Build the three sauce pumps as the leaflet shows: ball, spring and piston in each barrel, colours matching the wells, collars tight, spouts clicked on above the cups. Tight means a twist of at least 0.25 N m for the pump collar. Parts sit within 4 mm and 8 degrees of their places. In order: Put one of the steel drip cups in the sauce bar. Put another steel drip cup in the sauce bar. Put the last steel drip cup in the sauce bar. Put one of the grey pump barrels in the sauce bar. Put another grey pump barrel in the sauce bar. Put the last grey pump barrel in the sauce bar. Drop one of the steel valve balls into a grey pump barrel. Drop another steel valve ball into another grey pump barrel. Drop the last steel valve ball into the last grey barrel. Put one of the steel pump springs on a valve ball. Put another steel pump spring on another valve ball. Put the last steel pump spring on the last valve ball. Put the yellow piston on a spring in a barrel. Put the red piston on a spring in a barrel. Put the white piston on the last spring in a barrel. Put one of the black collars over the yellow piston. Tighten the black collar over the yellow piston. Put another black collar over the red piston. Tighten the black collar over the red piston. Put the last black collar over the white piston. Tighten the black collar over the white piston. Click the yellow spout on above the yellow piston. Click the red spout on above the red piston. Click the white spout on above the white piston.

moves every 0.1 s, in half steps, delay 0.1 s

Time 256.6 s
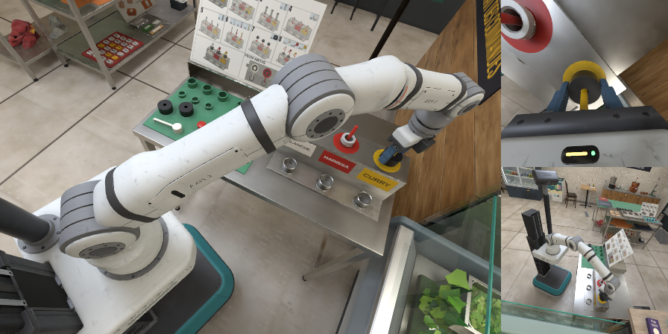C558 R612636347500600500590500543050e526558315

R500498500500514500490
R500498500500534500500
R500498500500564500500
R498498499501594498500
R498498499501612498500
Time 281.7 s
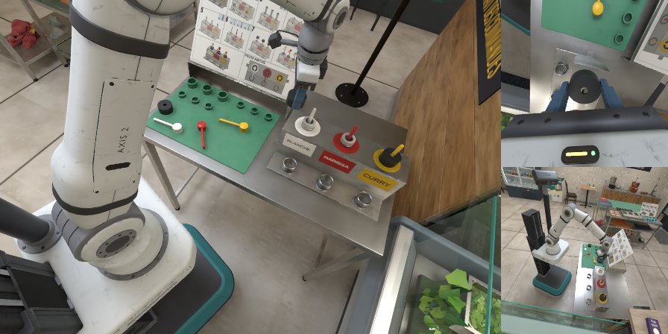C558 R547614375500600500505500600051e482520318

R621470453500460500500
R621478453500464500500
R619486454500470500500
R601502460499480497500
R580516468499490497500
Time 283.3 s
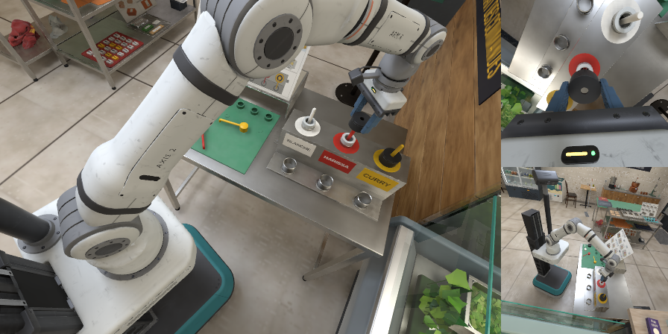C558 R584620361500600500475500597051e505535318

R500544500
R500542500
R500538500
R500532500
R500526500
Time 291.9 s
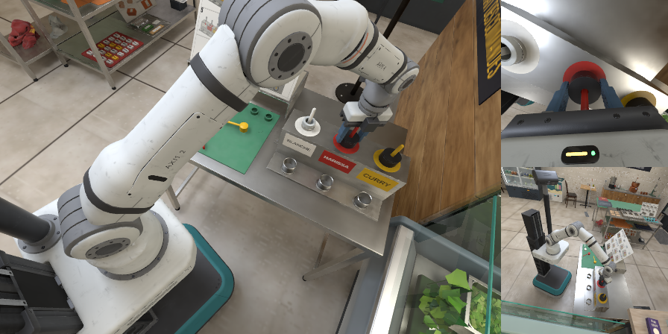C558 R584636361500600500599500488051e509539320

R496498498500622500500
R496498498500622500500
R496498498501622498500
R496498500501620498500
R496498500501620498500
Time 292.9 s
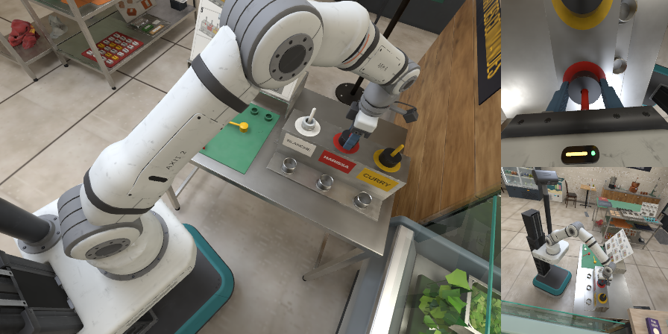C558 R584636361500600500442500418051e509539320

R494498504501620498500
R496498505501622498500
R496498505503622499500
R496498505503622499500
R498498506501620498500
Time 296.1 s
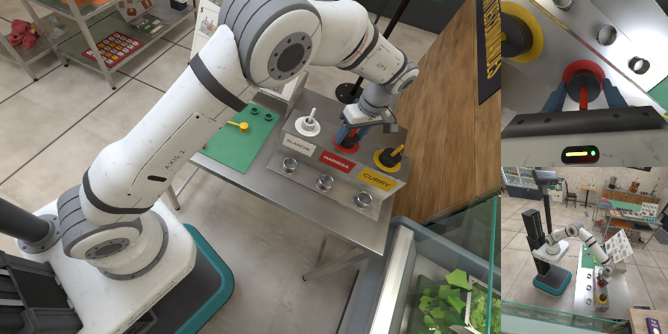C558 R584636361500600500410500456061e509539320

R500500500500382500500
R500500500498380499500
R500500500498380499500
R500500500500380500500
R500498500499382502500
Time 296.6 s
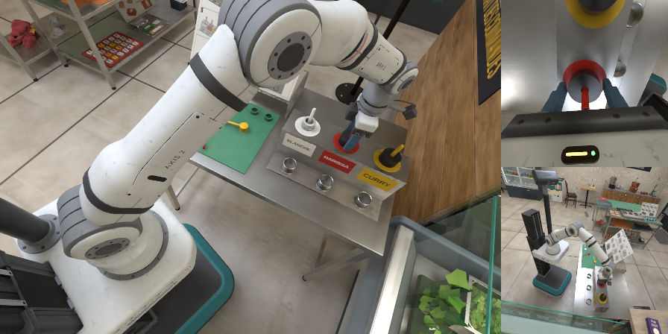C558 R584636361500600500492500400061e509539320

R500500500500382500500
R500500500500380500500
R498500499500380500500
R501498498500380500500
R500500500498382499500
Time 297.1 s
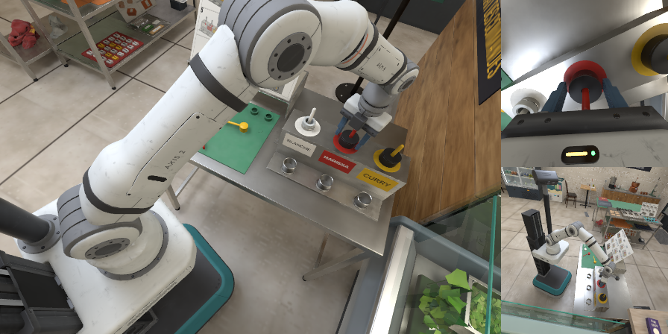C558 R584636361500600501582500442061e509539320

R500500500498382499500
R497500501500380500500
R498498499500388500500
R501498498500410500500
R500500500500438500460
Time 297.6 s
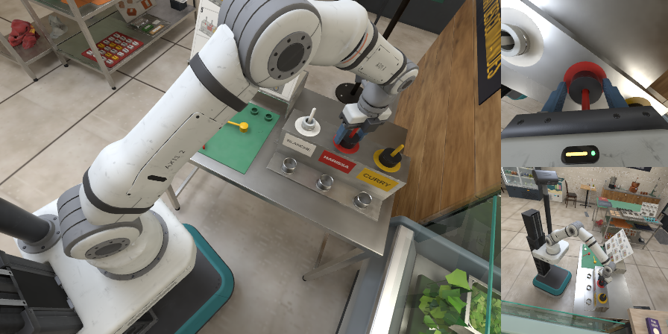C558 R584636361500600500593500537061e509539320

R500500500500470500460
R500500500500490500460
R500498500500500500460
R498498499500502500490
R498498499500502500490
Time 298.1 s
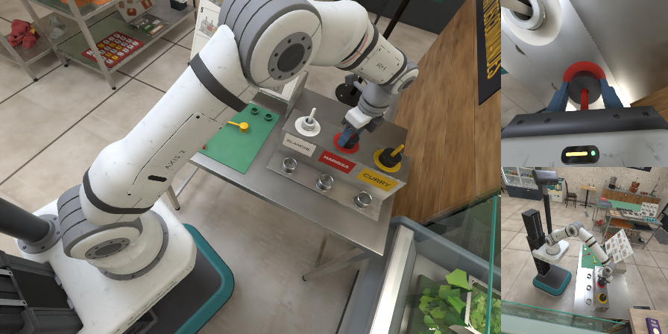C558 R584636361500600500583500555051e509539320

R498498499500508500490
R498498499500530500500
R498498499500558500500
R498498499500588500500
R498498499500610500500
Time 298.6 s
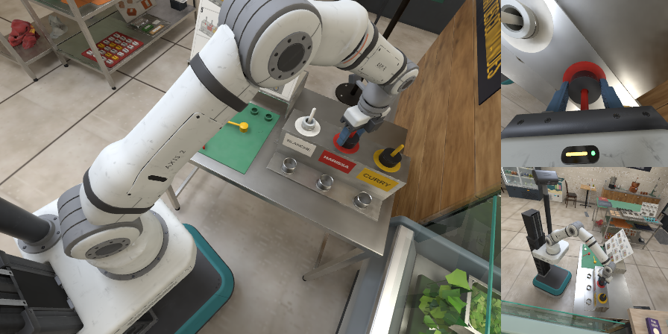C558 R584636361500600500595500531051e509539320

R498498499500620500500
R498498499500620500500
R496498498500620500500
R496498498500620500500
R496498498500622500500
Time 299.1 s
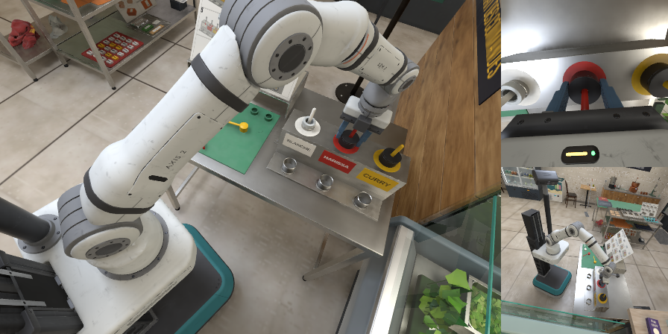C558 R584636361500600500577500436051e509539320

R496498500500622500500
R496498500500622500500
R496498500501620498500
R495498502501620498500
R495498502500620500500
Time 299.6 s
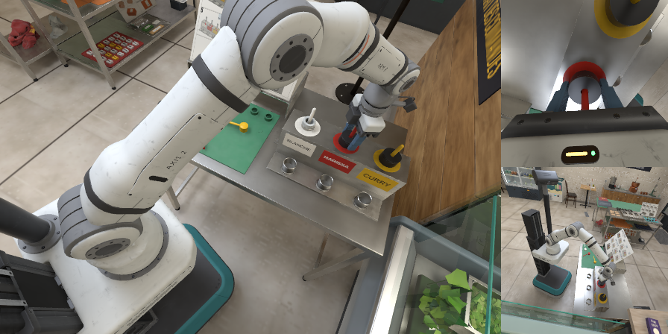C558 R584636361500600500484500401051e509539320

R495498502502620501500
R495498502502620501500
R496498505503622499500
R496498505503622499500
R496498505503620499500
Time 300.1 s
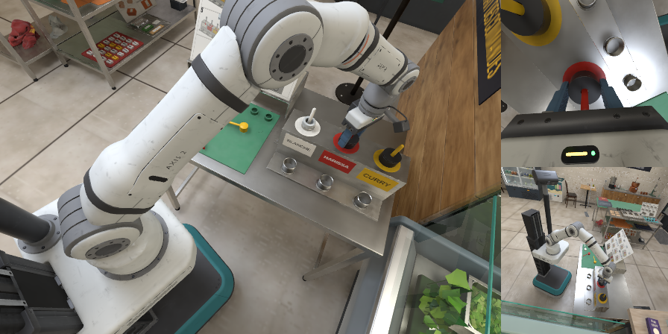C558 R584636360500600499407499464051e509539320

R496498505501620498500
R498498506501622498500
R498498504501612498500
R498498504501590498500
R498498504501564498500
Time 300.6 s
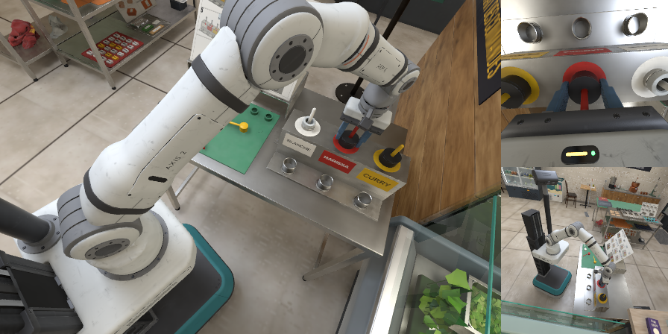C558 R584636360499600500419499558051e509539320

R500498504501534498500
hold
hold
R500500500500500500500
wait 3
R500500500500500500510
hold
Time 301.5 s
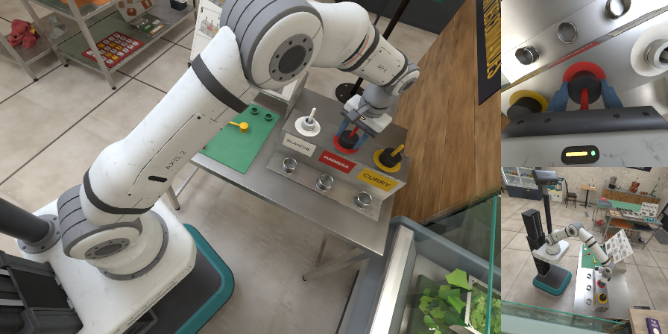C558 R584636361499600500432499574051e509539320

hold
hold
hold
R499498502499486497500
R499498502499464497500
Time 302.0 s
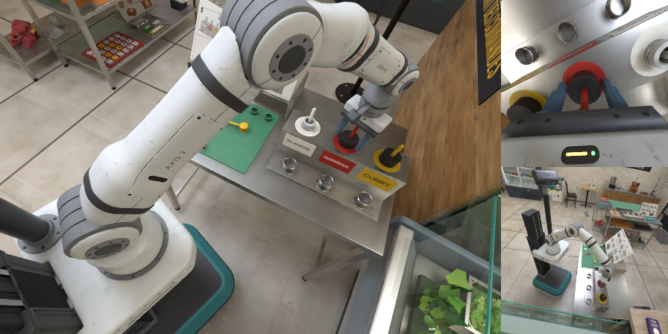C558 R584636361499600500432499573061e509539320

R499498502501432498500
R500498500500404500500
R500498500500388500500
R499498502500382500500
R500500500500380500500
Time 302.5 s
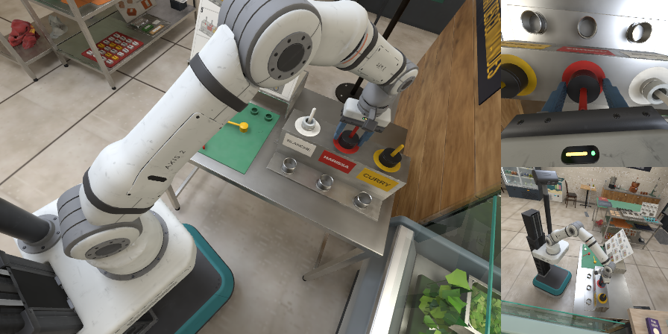C558 R584636361500600500401500510061e509539320

R501500498499380502500
R500500500499382502500
R500500500500382500500
R500500500500380500500
R500500500500380500500
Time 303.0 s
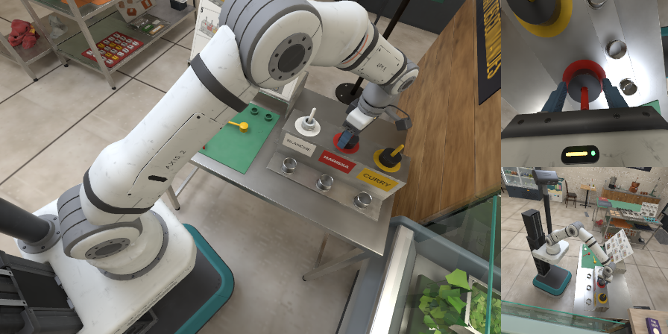C558 R584636361500600500440500420061e509539320

R500500500500380500500
R500500500500382500500
R498498499498382499500
R500498500498380499500
R500500500500380500500
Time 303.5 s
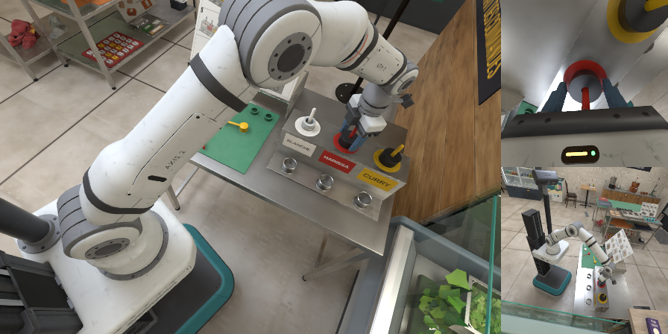C558 R584636361500600500538500408061e509539320

R501500498500380500500
R501500498500382500500
R500498500498382499500
R500498500498380499500
R498500499499380502500
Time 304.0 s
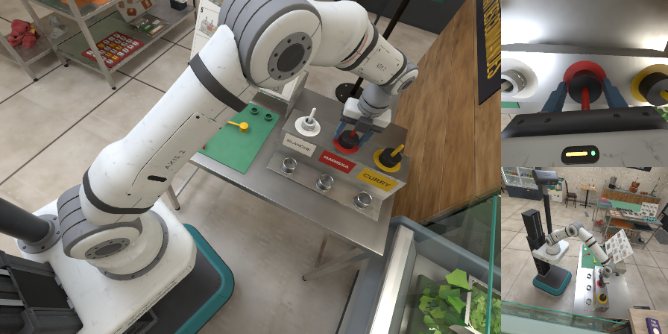C558 R584636361500600500599500486061e509539320

R498500499499396502500
R500500500500418500460
R499500502500448500460
R500500500500476500460
R500500500500494500460
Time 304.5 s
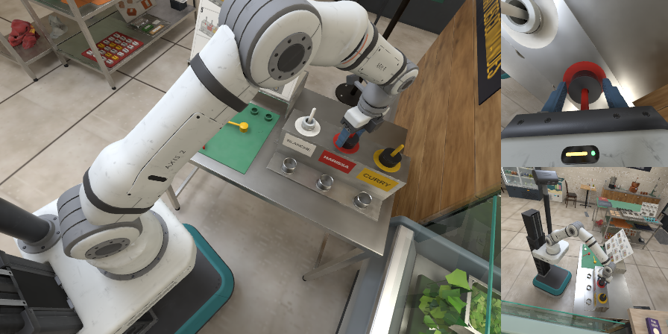C558 R584636361500600500584500555054e509539320

R499500497500500500460
R500500500500502500490
R500500500500502500490
R500500500500514500490
R500500500500536500500
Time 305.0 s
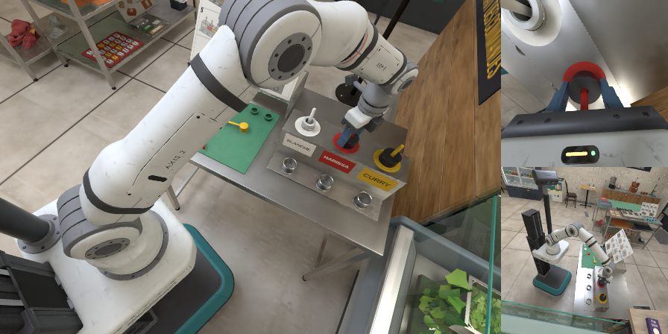C558 R584636361500600500584500555051e509539320

R499500497500566500500
R499500497500592500500
R499500497500610500500
R498500499500616500500
R498500499501616498500
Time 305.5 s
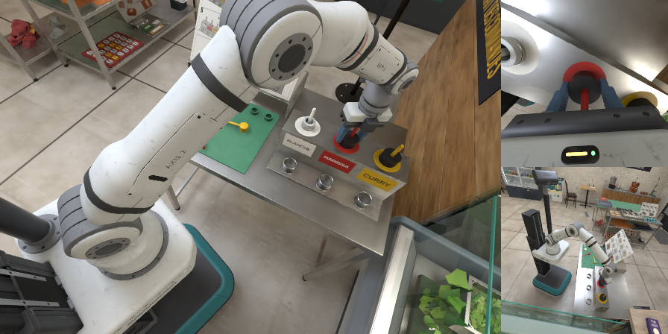C558 R584636361500600500599500488051e509539320

R496500498501616498500
R496500498501616498500
R496500498500616500500
R496500500500616500500
R494500500500616500500
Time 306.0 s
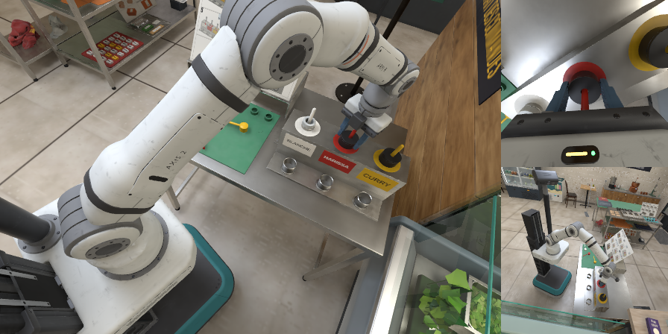C558 R584636361500600501543500410051e509539320

R494500500500616500500
R493500501500616500500
R495500502500616500500
R495500502500616500500
R494500504500616500500
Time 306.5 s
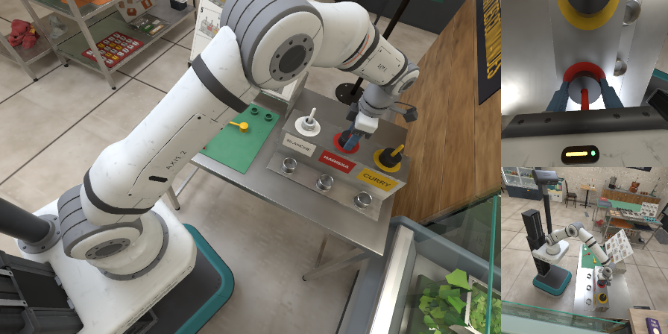C558 R584636361500600500447500415051e509539320

R494500504500616500500
R496500505500602500500
R496500505500582500500
R496500505500566500500
R498500506501560498500
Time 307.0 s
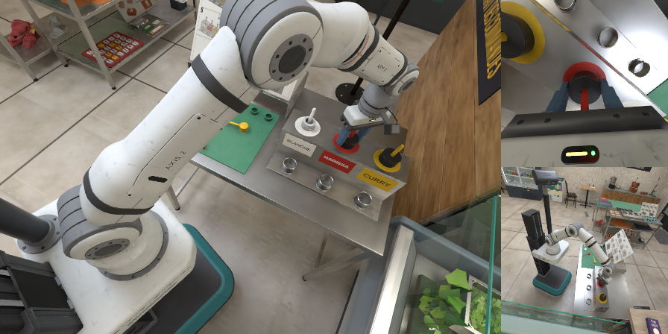C558 R584637360500600500401500484051e509539320

R498500506501556498500
R498500506501550498500
R498500506501542498500
R498500506501536498500
R498500506501530498500
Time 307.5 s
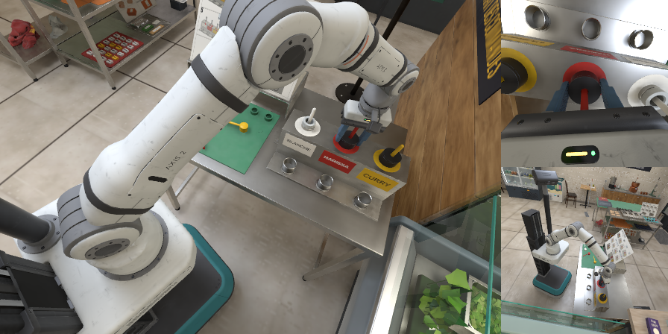C558 R584637360500600500404500527051e509539320

R498498506501522498500
R498498506501514498500
hold
hold
R500500500500500500500
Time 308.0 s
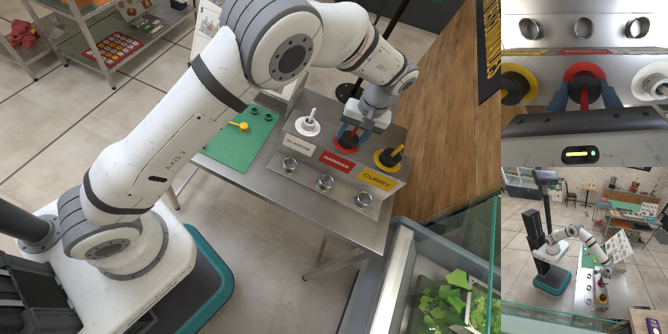C558 R584637360499600500408500539051e509539320

hold
hold
hold
R500500500500500500512
hold
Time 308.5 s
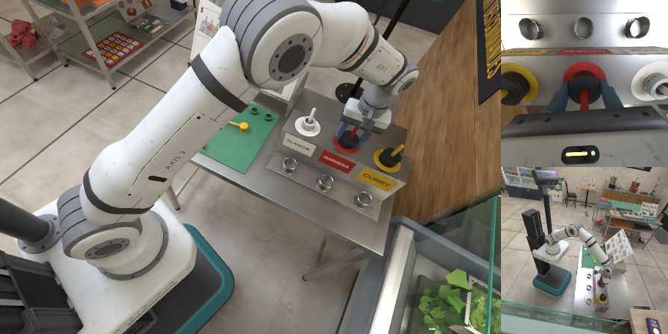C558 R584637360499600500408499539051e509539320

hold
hold
R500496500
R499478502501502498500
R498454504
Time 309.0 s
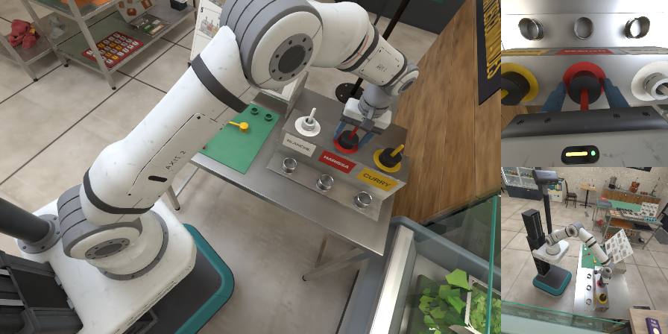C558 R584636360499600500408500539063e509539320

R489426506
R479408509
R457410515500494500500
R432424522500484500503
R402450533499464502500
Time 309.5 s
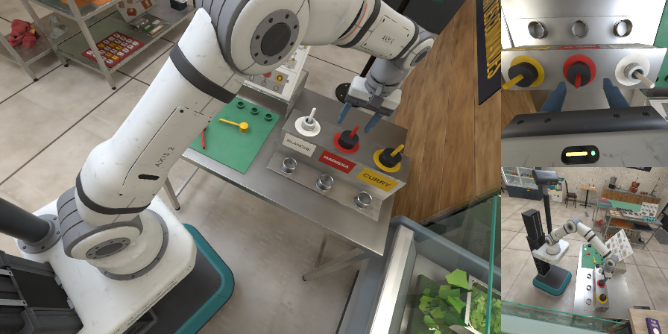C558 R578617363501600500407500537063e499529318

R381470541499442502500
R372490546499418502500
R370504546500402500500
R371516544500392500500
R371524544499390502500
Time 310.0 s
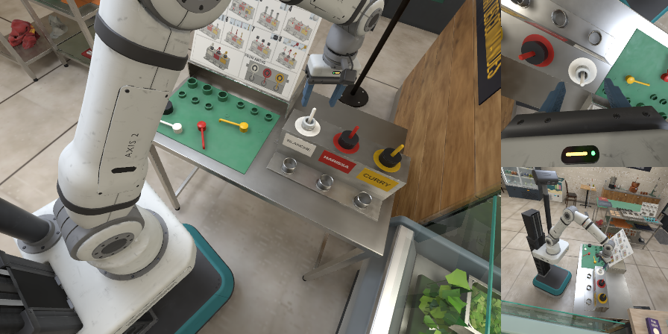C558 R548613373501600500403501475066e480518317

R373530545499390502500
R374534547499390502500
R373538545499390502500
R373540545499392502500
R375544545499392502500
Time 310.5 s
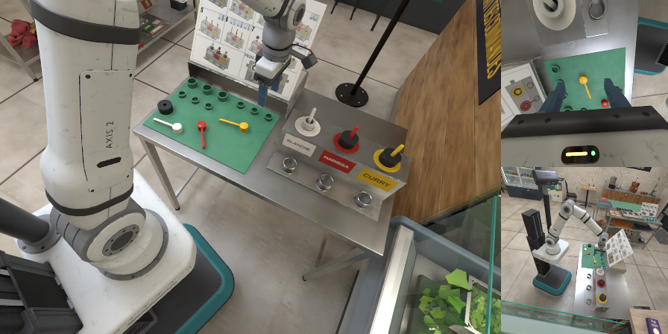C558 R516621384500600500465500406066e467515319

R375544545501392503500
R376546544501394503500
R376546544500394500500
R377548546500394500500
R377548546499394502500
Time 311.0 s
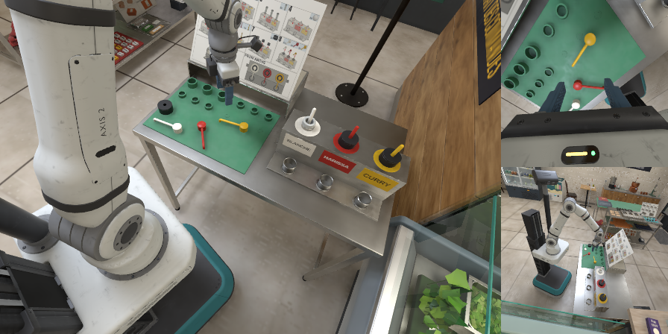C558 R484632395501600500554499416066e458516326

R378550544499394502500
R378552544499398502500
R378554544502410501500
R382556544502426501500
R391558539501448503500
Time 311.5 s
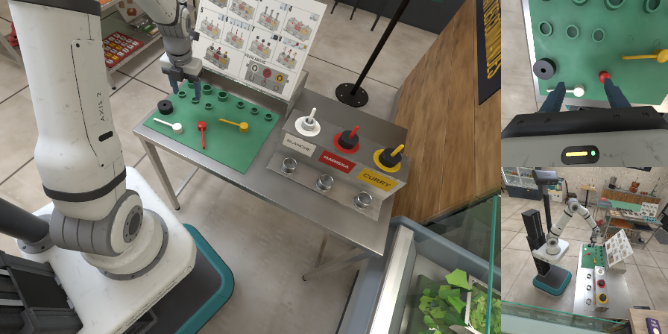C558 R454645405501600500599499486066e447522339

R405558536499468502500
R435550527499486502500
R461540516502496501500
R484524506502500501500
R495510502
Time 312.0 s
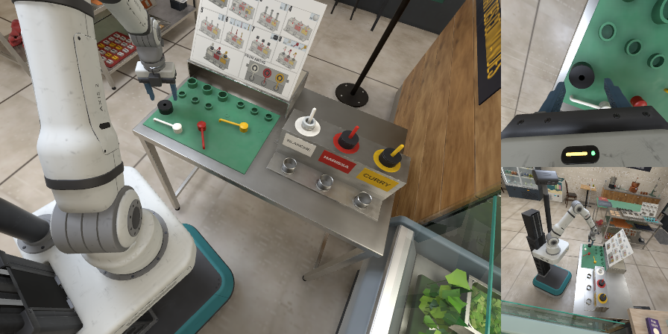C558 R436657411500600500600500507066e440529349

hold
hold
hold
hold
R501510498
R500522496
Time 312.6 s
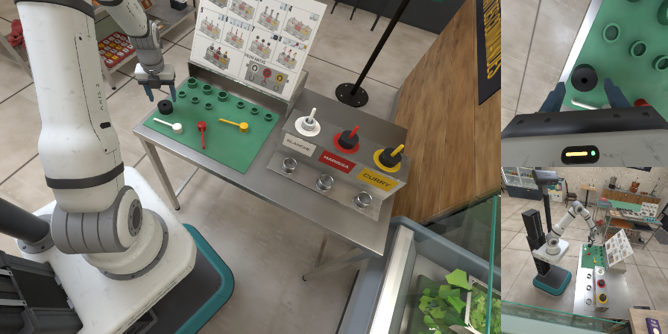C558 R435658412500600500600500507066e440530349

R499536497
R498540499
R498536499
R500526500500500500460
R500514500500500500460
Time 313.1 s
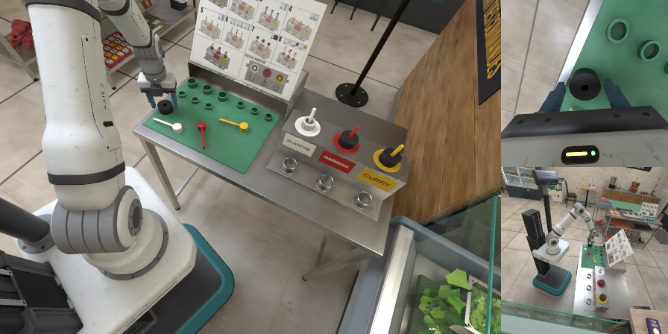C558 R435667411500600500600500506063e439534354

R500504500500500500460
R500500500500500500460
R500500500500500500490
R500500500500500500490
R500496500500500500490
R501478498
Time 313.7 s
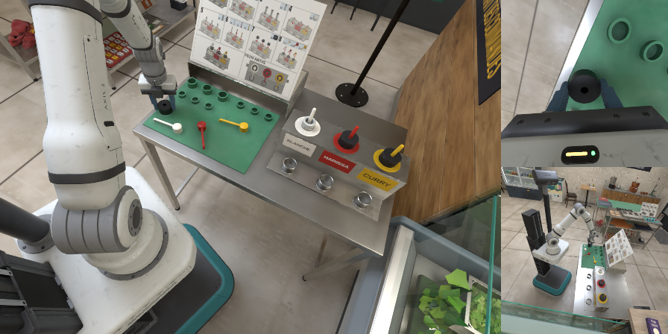C558 R435667411500600500600500506050e439534355

R503458499
R513444495
R530440491500498500500
R562436480500490500500
R588434472500480500500
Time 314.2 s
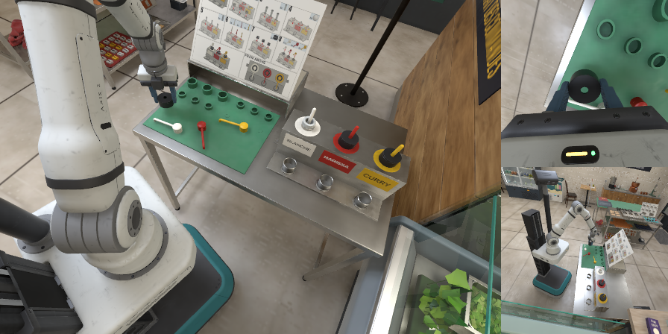C558 R441655409500600500600500509050e443527346

R607438467500464500500
R612444464498452499500
R615450463498442499500
R618452462499436497500
R618454462499432497500
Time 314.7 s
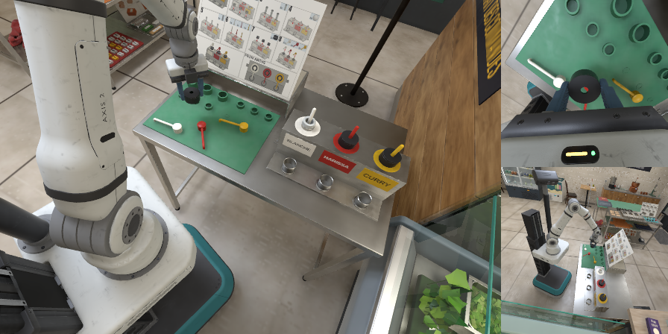C558 R469640401499600500587500549050e455519333

R617454464499432497500
R617454464498434499500
R619456463500434500500
R619456463500432500500
R619456463499432497500
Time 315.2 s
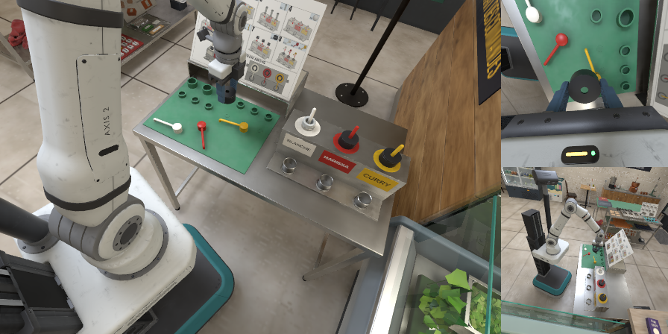C558 R499629392499600501546500589050e464516324

R619456465499432497500
R619458465499434497500
R619460463498432499500
R619460463498432499500
R619462463500438500500
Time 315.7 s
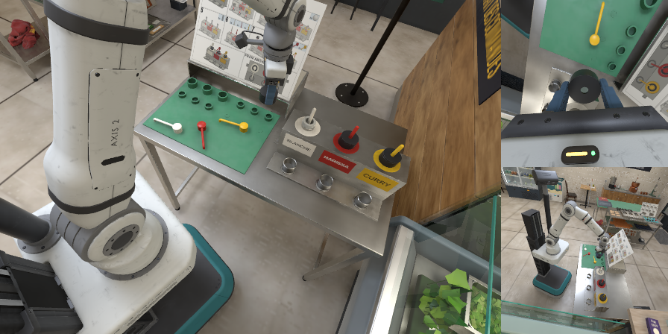C558 R529619383500600500489500599050e474518320

R618466462500446500500
R607476467500460500500
R592484471499474497500
R564498481499488497500
R538506488
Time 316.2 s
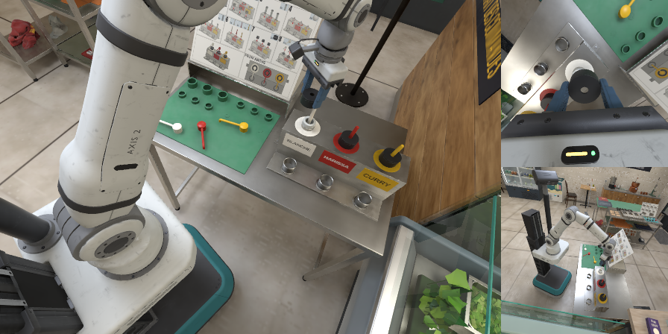C558 R554613376500600500459500591050e486522320

R518508494
R505502498500500500500
hold
hold
hold
R500510500
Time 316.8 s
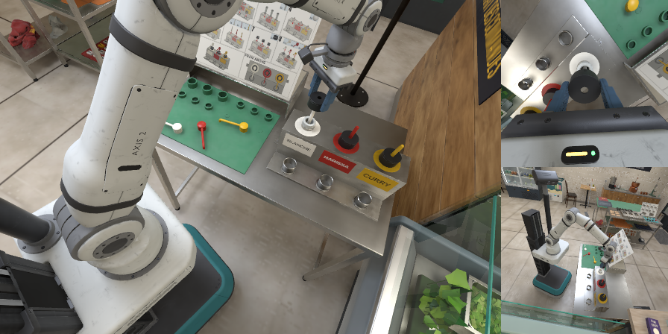C558 R556614375500600500459500591050e487523320

R500522500
R500538500
R500546500
R498548499
R500544500
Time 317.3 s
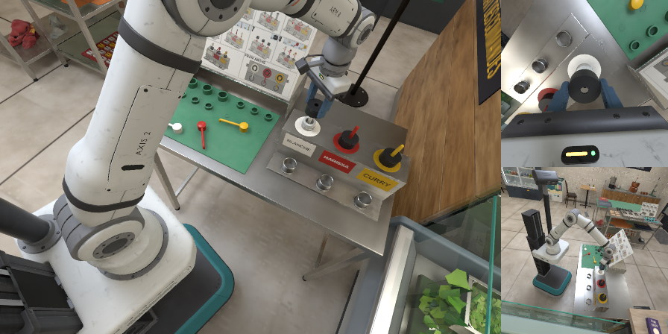C558 R556623375500600500459500591050e490525322

R500540500
R500538500
R500534500
R500526500
R500522500
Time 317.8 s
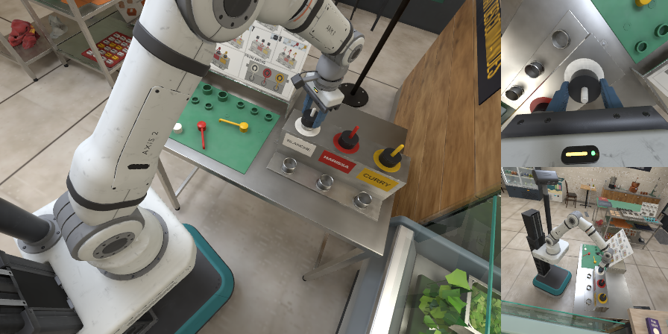C558 R556633375500600500459500591050e492528324

R500520500
R500514500
hold
hold
R497504503502522501500
